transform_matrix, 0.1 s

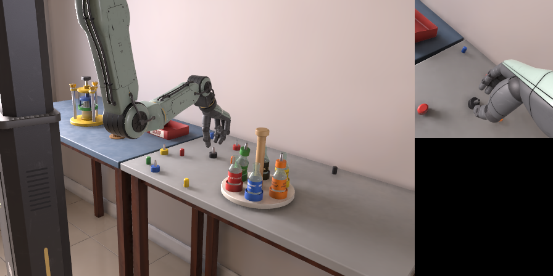R 578 201 66, 0 0 -100, 96 29 0, 40, tips 20 27 149, 31 85 150, 8 86 150, -13 48 80. Base. Camera -277 -937 561, 56 77 -32, 82 -58 4
matrix: -0.288 0.958 -0.004 0.578 0.958 0.288 -0.001 0.201 0.000 -0.004 -1.000 0.066; gripper: 0.040; thumb: 0.020 0.027 0.149; index: 0.031 0.085 0.150; middle: 0.008 0.086 0.150; ring: -0.013 0.048 0.080
base: 0.000 0.000 0.000

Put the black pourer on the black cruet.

matrix: -0.288 0.958 -0.003 0.577 0.958 0.288 0.000 0.200 0.001 -0.003 -1.000 0.057; middle: 0.008 0.085 0.150
